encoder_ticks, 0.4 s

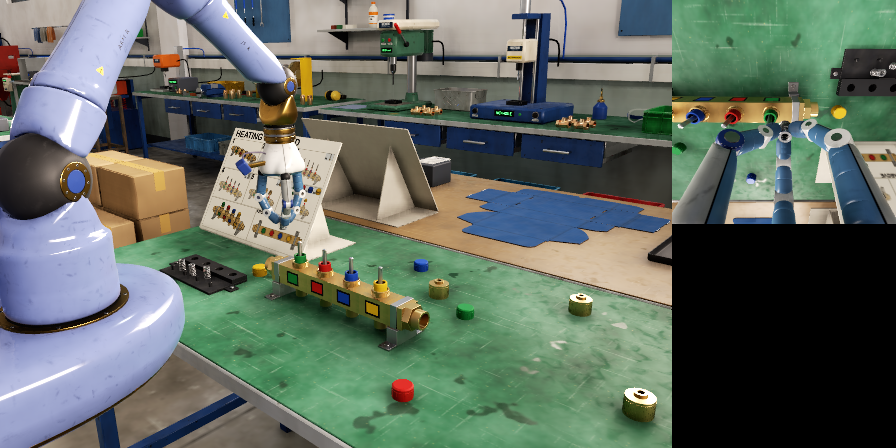R joints -23 34 -15 99 11 49 -56, 528 101 171, 0 0 -100, 51 86 0, 10, tips 0 -12 146, 13 7 146, -10 5 146. Torso joints 589. Base. Camera -203 -758 506, 68 67 -30, 69 -72 -3
1786,2432,1882,3175,2175,2601,1408,10,0,-12,146,13,7,146,-10,5,146,589,0,0,2048

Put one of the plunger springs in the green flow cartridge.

1819,2458,1875,3159,2185,2595,1365,0,0,-2,141,0,0,138,3,0,139,590,0,0,2048
